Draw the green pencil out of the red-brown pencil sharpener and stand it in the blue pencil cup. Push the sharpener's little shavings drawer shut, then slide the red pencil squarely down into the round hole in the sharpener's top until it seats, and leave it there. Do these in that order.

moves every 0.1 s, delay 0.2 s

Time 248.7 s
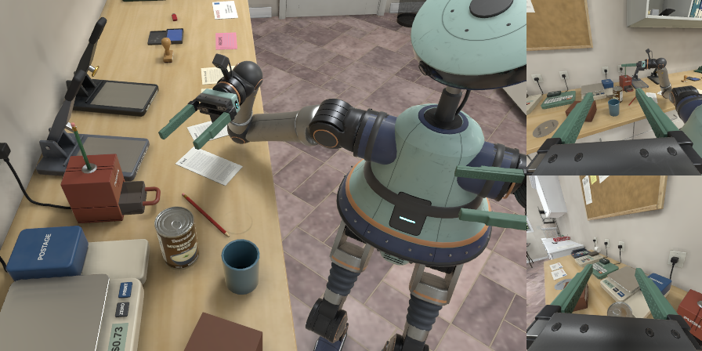C543 R458629421447507415417517553080e484687505 L576619377403508521521495598080e642683349

hold
R500497500 L500497500
R500491500e500491500 L500491500e500491500
R500482500e500483500 L500483500e500483500
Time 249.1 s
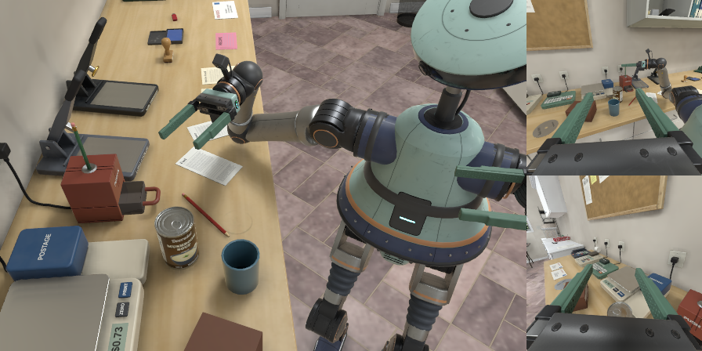C543 R458629421447507415417517553080e484687505 L576619377403508521521495598080e642683349

R500476500e499476500 L500476500e500476499
R500475500e497475500 L500474500e499474498
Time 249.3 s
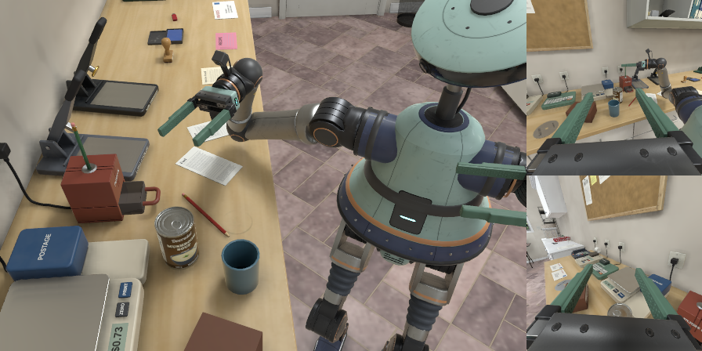C543 R458624421447507415417517553080e484683505 L576615377403508521521495598080e642679349

R500479500e499478500 L500478500e500478499
R500480500e500481500 L500481500e500481500
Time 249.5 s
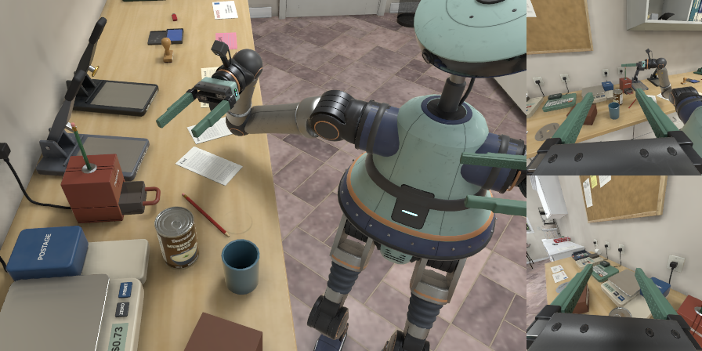C543 R458619421447507415417517553080e483677505 L576609377403508521521495598080e642673349

R500481500e501482500 L500482500e500482501
R500483500e503484500 L500484500e501484502
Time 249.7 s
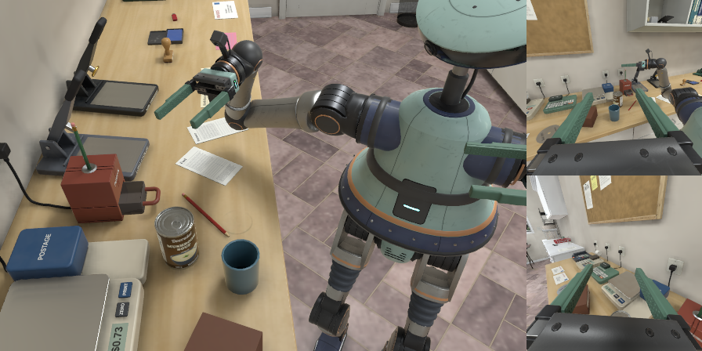C543 R458615421447507415417517553080e483673505 L576605377403508521521495598080e642669349

R500491500e504491501 L500491500e501491503
hold
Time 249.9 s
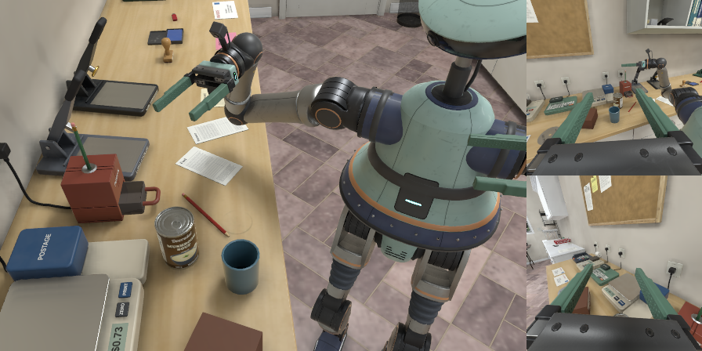C543 R458611421447507415417517553080e483670505 L576602377403508521521495598080e642667349

hold
hold
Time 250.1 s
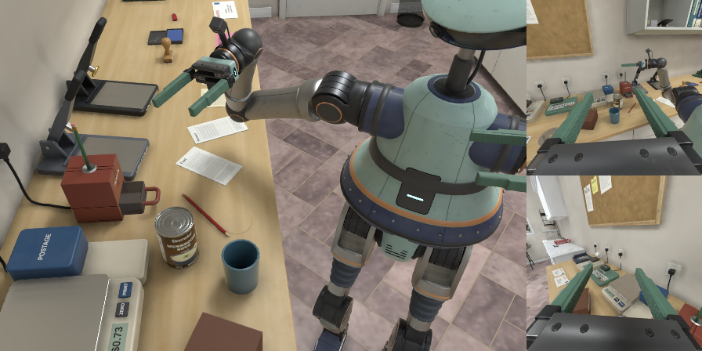C543 R458610421447507415417517553080e484668505 L576600377403508521521495598080e642665349

hold
R499499501500500500460
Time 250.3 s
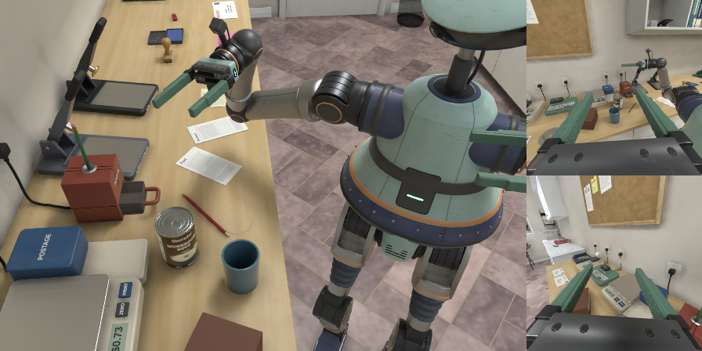C543 R458610420447507415417517553080e484668505 L576601377403508521521495598080e642665349

R494501503502501498500
R488504505505503495500
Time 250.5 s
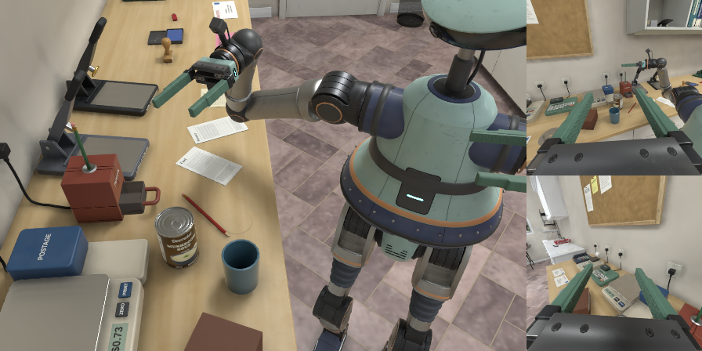C543 R458610421447507415417517553079e484668505 L576601377403508521521495598080e642665349

R477508510509506492500
R467511515513508488500
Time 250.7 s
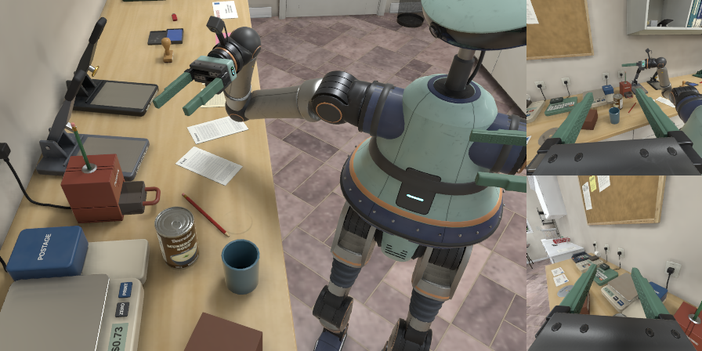C543 R456610421446510416418518554061e484668505 L576600377403508521521495598080e642665349

R460513519516509485500
R457514522517510484500
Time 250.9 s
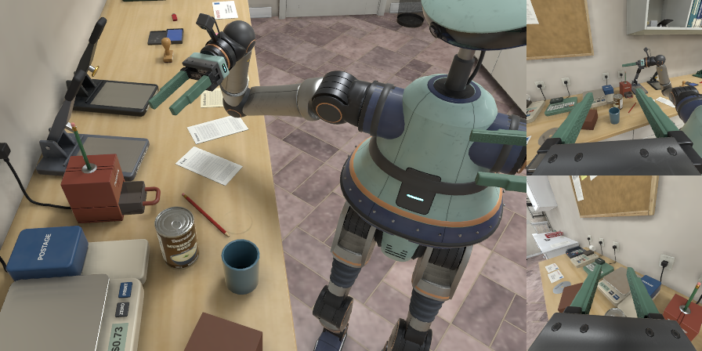C543 R448613425443524421424520562040e481661505 L576600377403508521521495598080e642665349

R455515523518511484500
R456515523518511484500
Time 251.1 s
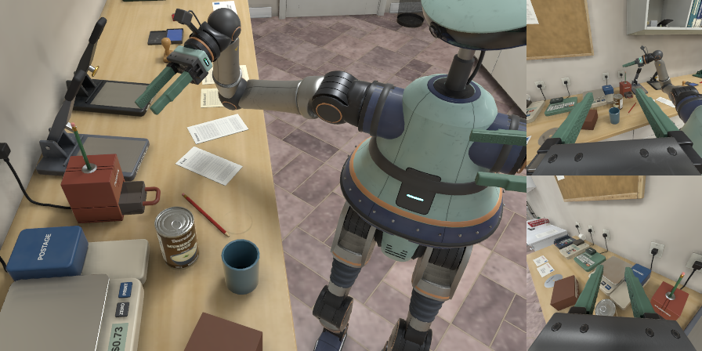C543 R442616428442537427429520567040e480658505 L576600377403508521521495598080e642665349

R456514523519512484500
R456515523519512484500
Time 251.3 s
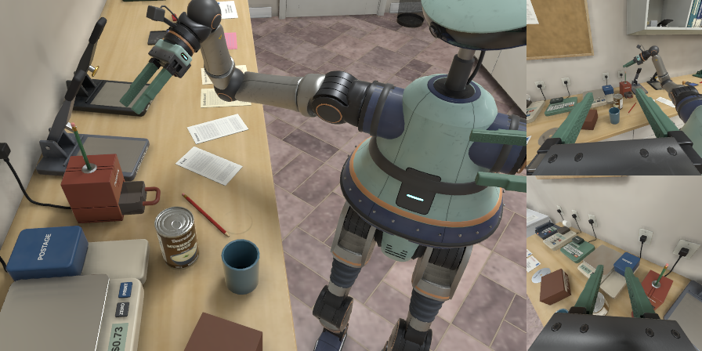C543 R432619433442553437436519575040e477651504 L576600377403508521521495598080e642665349

R457516523518511484500
R458518522518511484500
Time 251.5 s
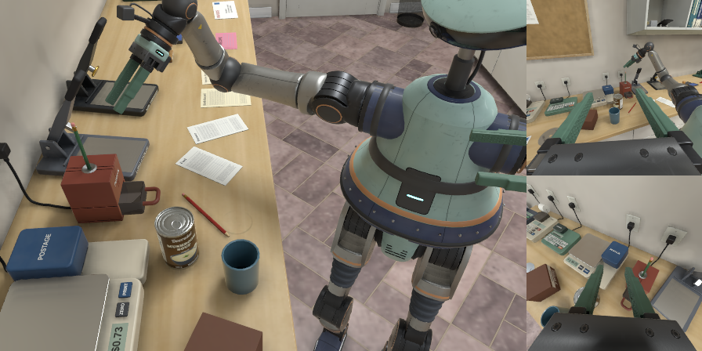C543 R423622438446568451445516582040e475642503 L576600377403508521521495598080e642665349

R461519519517510486500
R465521516515509488500
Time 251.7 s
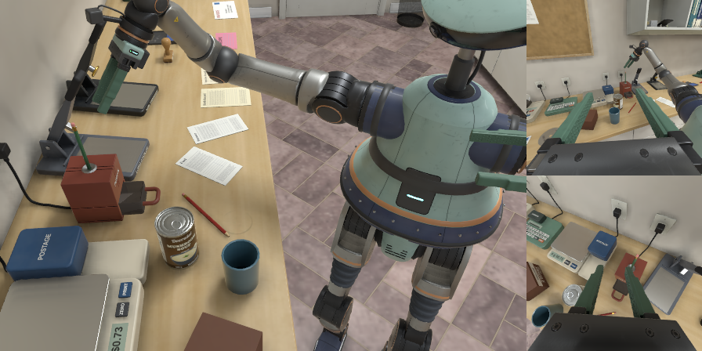C543 R414626443452580464453511588040e474634499 L576600377403508521521495598080e642665349

R477518509510506492500
R487514504505504497500
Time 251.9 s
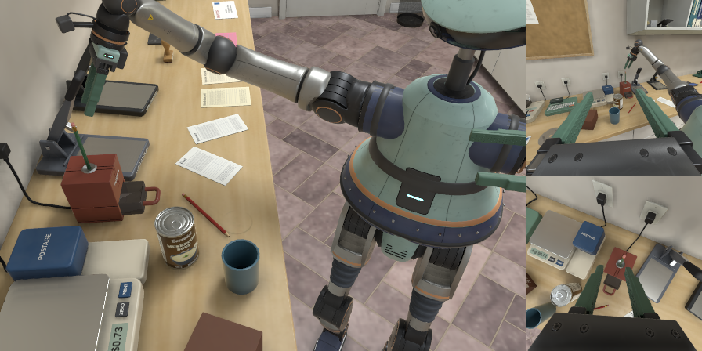C543 R406630447459589478460505591040e473625495 L576600377403508521521495598080e642665349

R494508501502502500500
hold
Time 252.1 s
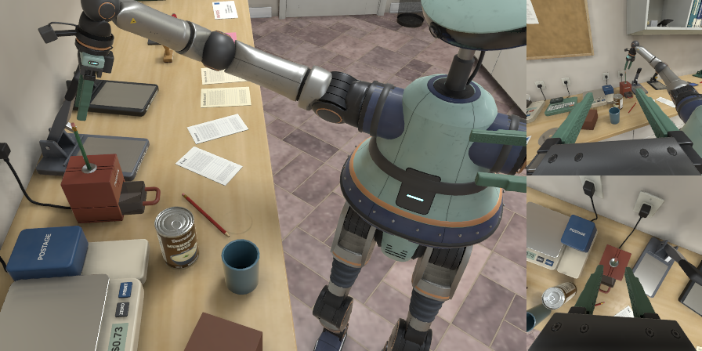C543 R402634448464592485464501593040e472619490 L576600377403508521521495598080e642665349

R500500500500500500500
hold
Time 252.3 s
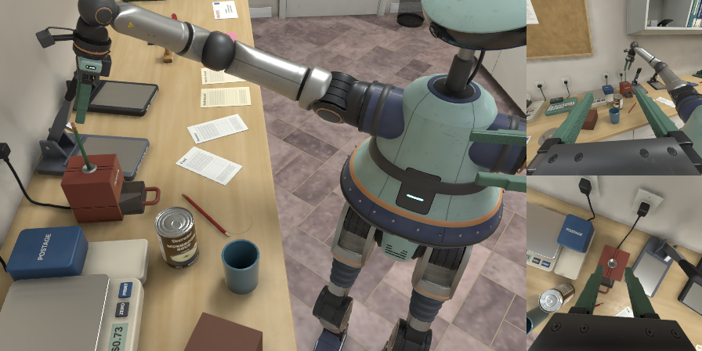C543 R401635448463592486465500594040e472619489 L576600377403508521521495598080e642665349

hold
R498503499
R497508498
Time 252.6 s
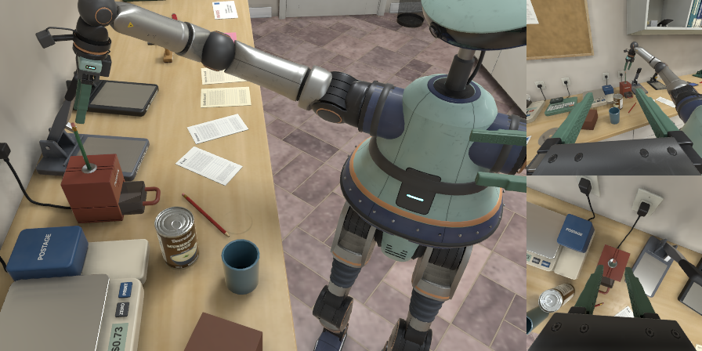C543 R401635448463592486465500594040e472619489 L576600377403508521521495598080e642665349

R494516497
R492522495500499500482
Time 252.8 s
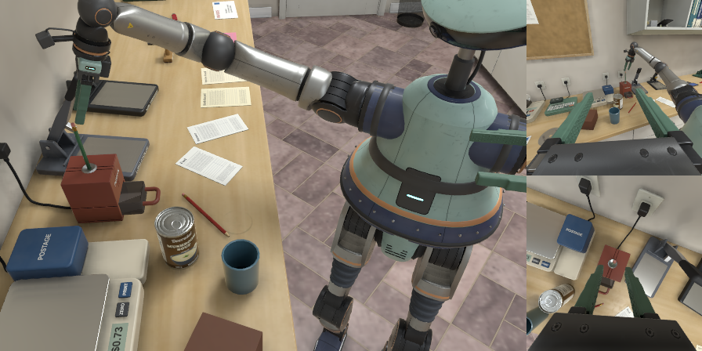C543 R400636448463592486465500594040e472619489 L576600377403508521521495598080e642665349

R491524495
R492522496e498510500
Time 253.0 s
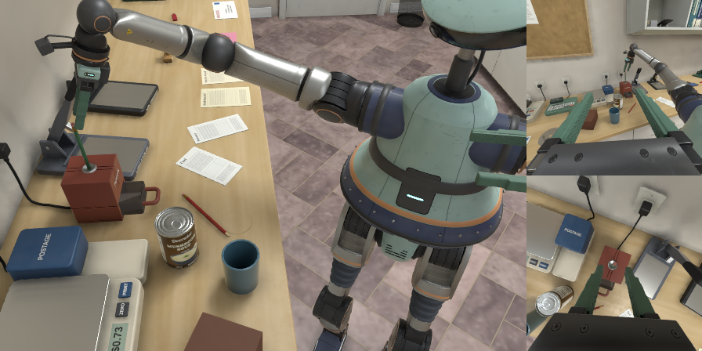C543 R399640447463592486465500594040e472620489 L576600377403508521521495598080e642665349

R494517498
R496510498
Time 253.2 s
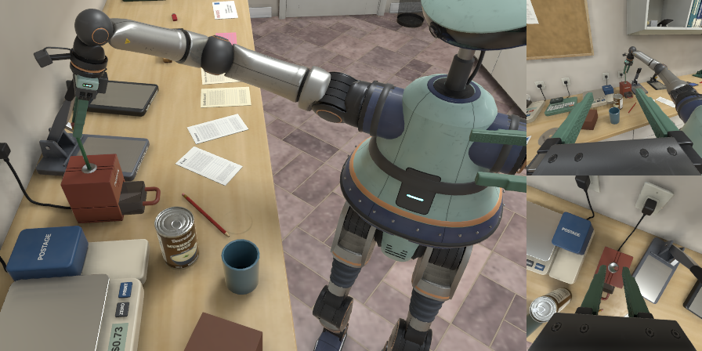C543 R397646446464592486464500593022e471623489 L576600377403508521521495598080e642665349

R498504499
hold
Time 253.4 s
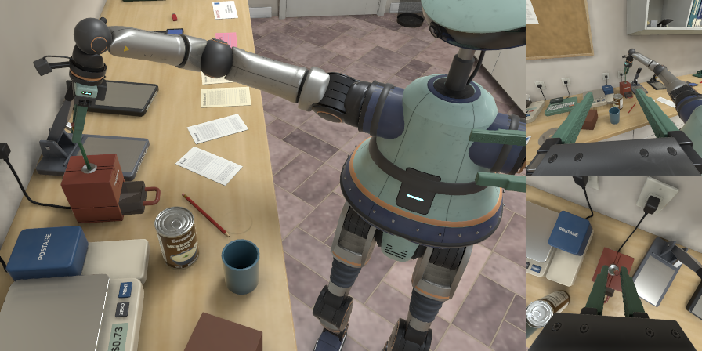C543 R396648446464592486464500593022e471624489 L576600377403508521521495598080e642665349

hold
R500500500500500500478
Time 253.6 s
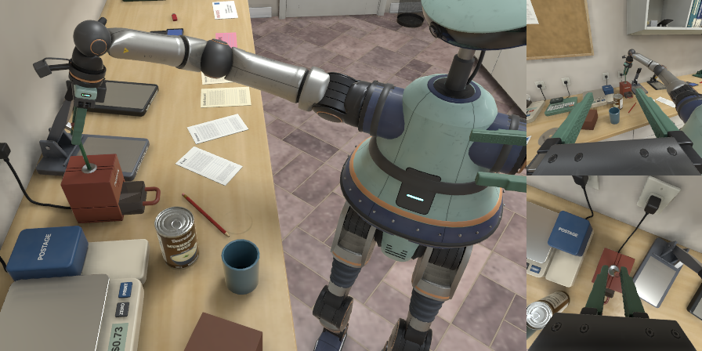C543 R395649446463592486464500593022e471624489 L576600377403508521521495598080e642665349

hold
hold
hold
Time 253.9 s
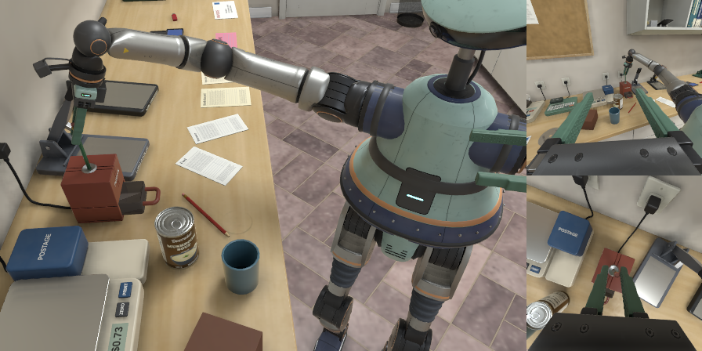C543 R395649446463592486464500593018e471624489 L576600377403508521521495598080e642665349

hold
hold
